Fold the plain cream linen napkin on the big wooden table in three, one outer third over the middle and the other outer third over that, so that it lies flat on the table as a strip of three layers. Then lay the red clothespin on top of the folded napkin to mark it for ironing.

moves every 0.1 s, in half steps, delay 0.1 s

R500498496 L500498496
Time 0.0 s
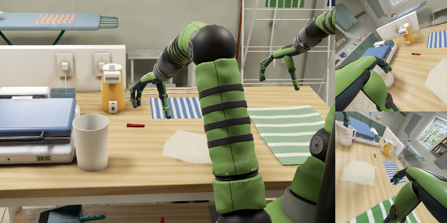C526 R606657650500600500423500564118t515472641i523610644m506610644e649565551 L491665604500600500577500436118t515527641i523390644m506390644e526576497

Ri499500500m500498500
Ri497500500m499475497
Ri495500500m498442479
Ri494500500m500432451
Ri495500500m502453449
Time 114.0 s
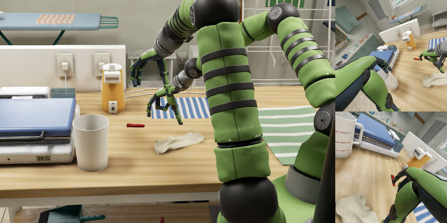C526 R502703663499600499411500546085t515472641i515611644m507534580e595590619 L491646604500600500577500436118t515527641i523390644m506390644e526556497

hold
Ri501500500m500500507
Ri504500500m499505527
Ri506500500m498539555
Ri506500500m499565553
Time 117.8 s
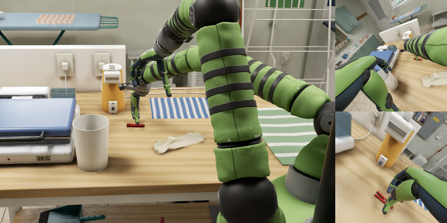C526 R473718684501600495482505598035t515516647i523566644m506566644e548625605 L491646604500600500577500436118t515527641i523390644m506390644e526556497

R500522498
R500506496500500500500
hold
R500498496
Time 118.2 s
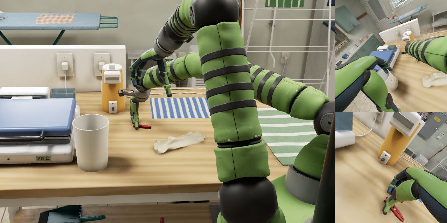C526 R473721684501600495482505598035t515516647i523566644m506566644e548627605 L491646604500600500577500436118t515527641i523390644m506390644e526556497

hold
R502496496
R511490493
R517484490502504500500
R523484491502512500500
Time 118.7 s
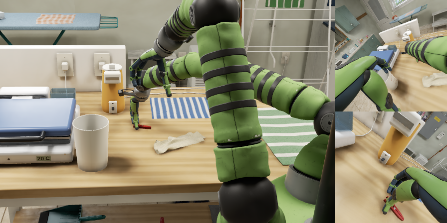C526 R474720684501600495482505598035t515516647i523566644m506566644e548624605 L491646604500600500577500436118t515527641i523390644m506390644e526556497

R524490489500522500500
R523496491500526500500
R521500490500524500500
R521506492500516500500
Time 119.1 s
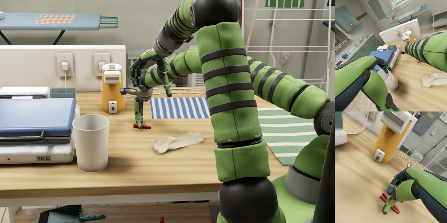C526 R477719682500600496494504600035t515516647i523566644m506566644e547620603 L491646604500600500577500436118t515527641i523390644m506390644e526556497

R517510492
R511508493
hold
R502500496
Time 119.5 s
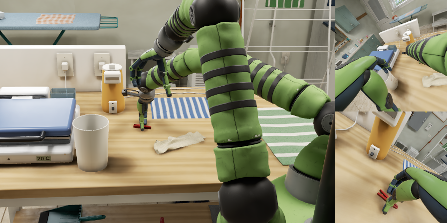C526 R480721682500600495499505600035t515516647i523566644m506566644e547620602 L491646604500600500577500436118t515527641i523390644m506390644e526556497

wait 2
R500498498498502500500t500503500i500497500m500497500
R500498498496502500500t500505500i500495500m500495500
R500498498494500499500
Rt499505500i500496500m500495500
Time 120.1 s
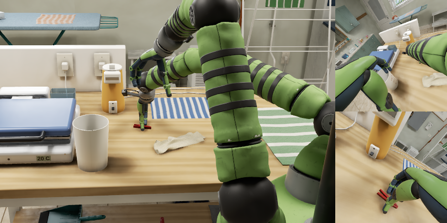C526 R480721682500600494500506600028t515519647i523562644m506562644e547621603 L491646604500600500577500436118t515527641i523390644m506390644e526556497

R502498498496500500500t499505500i500496500m500495500
R502498498496500500500t500505500i500496500m500495500
R502498498494500501500t500505500i500496500m500495500
R500498498494500501500t500505500i500496500m500495500
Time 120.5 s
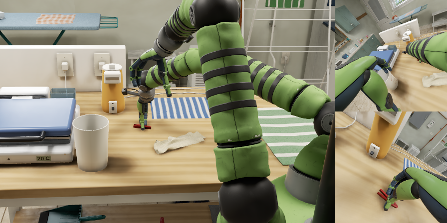C526 R480721682500600491499509600016t515525647i523557643m506555644e548622604 L491646604500600500577500436118t515527641i523390644m506390644e526556497

Rt500505500i500496501m500495500
R500500498496500500500t500499500i500499500m500495500
Rt500503500i500499499m500499499
Rt501507500i499497498
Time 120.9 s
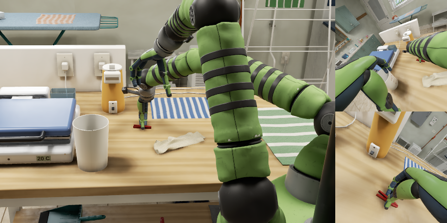C526 R480721682500599488499512599013t515525646i523555643m506551644e549623605 L491646604500600500577500436118t515527641i523390644m506390644e526556497

Rt501509500
Rm500498499
Ri500497499
R502498498t500507500
hold
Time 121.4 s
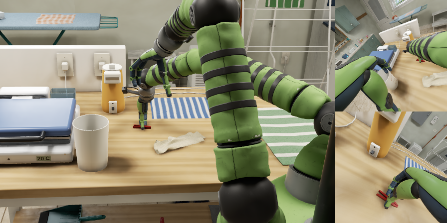C526 R480721682500599488499512599011t515527646i523555643m506553644e549623605 L491646604500600500577500436118t515527641i523390644m506390644e526556497

hold
R502472496
R505444495
R516418484
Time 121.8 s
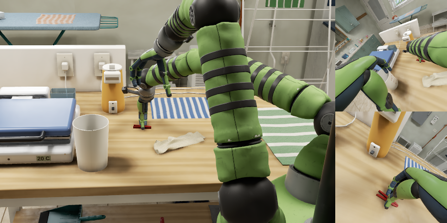C526 R480719682500599488499512599011t514527646i523555643m506553644e550620605 L491646604500600500577500436118t515527641i523390644m506390644e526556497

R532416470500496500500
R553436448500488500500e542380487
R571462432498480500500
R584486421498476500500
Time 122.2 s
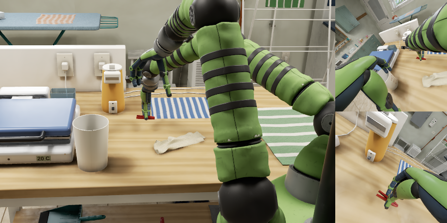C526 R486706676500599488495512599011t514527646i523555643m506553644e556600602 L491646604500600500577500436118t515527641i523390644m506390644e526556497

R588492418500476500500
R588496418500476498500
R589496416500476498500
R586504420498476498500
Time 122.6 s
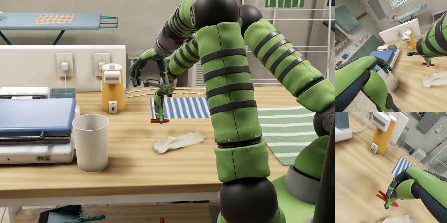C526 R504705660502599488479512597011t514528646i523555643m506553644e563582595 L491646604500600500577500436118t515527641i523390644m506390644e526556497

R579516427498478500500
R559544447
R534568466
R514572484500498498500
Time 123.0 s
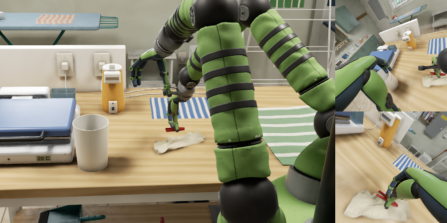C526 R515711650503599488469512594011t514528646i523555643m506553644e560578587 L491646604500600500577500436118t515527641i523390644m506390644e526556497

R505558495
R502532498
hold
hold
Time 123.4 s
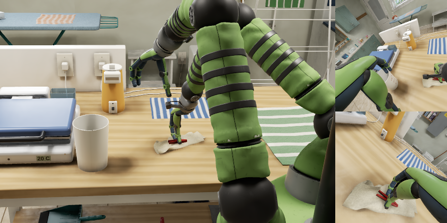C526 R516719650504599488469513594011t514528646i523555643m506553644e552584584 L491646604500600500577500436118t515527641i523390644m506390644e526556497

hold
hold
Rt501507500
R500496498t501502501i500501500m500502500
Rt501492501i500509501m500509500
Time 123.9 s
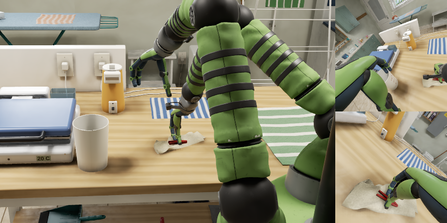C526 R516719650504599488469513594012t515528647i523555643m506554644e552584584 L491646604500600500577500436118t515527641i523390644m506390644e526556497

R500494498t500485500i501514501m500516500
R500494496t500485499i500512500
R500492496
R500482496
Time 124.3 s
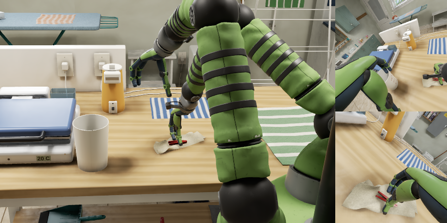C526 R516719650504599488469513594041t515513646i523569644m506569644e552583584 L491646604500600500577500436118t515527641i523390644m506390644e526556497

R502466498t500499500
R504440498
R510418499e581442528
R526402503
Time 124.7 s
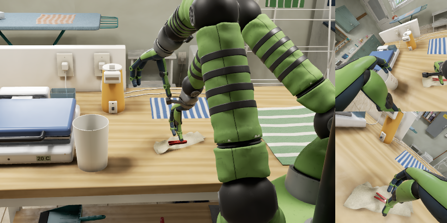C526 R516710650504599488469512594042t515512646i523569643m506570644e560576586 L491646604500600500577500436118t515527641i523390644m506390644e526556497

R545398507
R561404509
R565414510
R559430509
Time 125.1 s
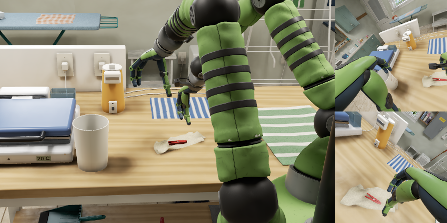C526 R525693652504599489469512594042t515512646i523569643m506570644e579564588 L491646604500600500577500436118t515527641i523390644m506390644e526556497

R546448505
R528468501
hold
hold
